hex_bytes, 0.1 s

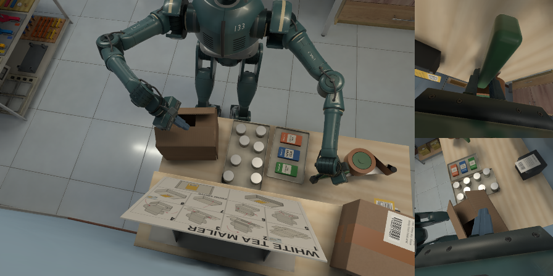R -144 914 402, 55 82 -18, -34 2 -94, 0. L 475 1140 276, 56 83 9, -18 2 98, 22. Base. Camera 1228, -6 93 36, 100 7 0

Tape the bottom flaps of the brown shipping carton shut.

800800800800800800FE2800800800800800800FF57F174C81C
